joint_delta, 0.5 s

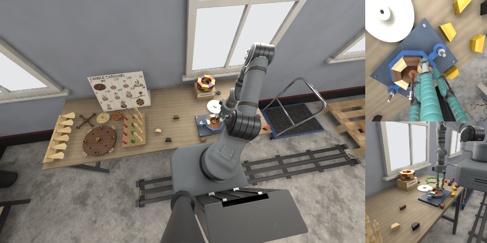R joints 44 -18 59 129 2 -8 -23, 414 -222 86, -1 0 -100, 1 -100 0, 38. Torso joints 903. Base. Camera 3 159 937, 46 -7 -89, -16 -99 0

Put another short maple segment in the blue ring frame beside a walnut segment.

R501501523487504487501462 B500500500
